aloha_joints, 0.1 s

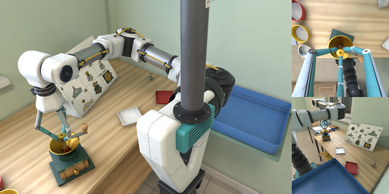R joints 102 3 -79 111 98 -98 -138, 420 174 184, 0 0 -100, -38 -93 0, 22, tips 0 -17 199, 15 8 198, -14 10 199. Torso joints 255. Base. Camera -174 364 788, 54 -58 -61, -73 -68 0
[1.780, 0.047, -1.386, 1.943, 1.717, -1.717, -2.412, 0.12, 0.000, -0.017, 0.199, 0.015, 0.008, 0.198, -0.014, 0.010, 0.199, 0.255, 0.000, 0.000, 0.000]

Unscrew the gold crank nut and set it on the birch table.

[1.763, 0.046, -1.372, 1.943, 1.707, -1.735, -2.687, 0.04, 0.000, -0.003, 0.194, -0.001, -0.003, 0.192, 0.004, -0.003, 0.191, 0.255, 0.000, 0.000, 0.000]
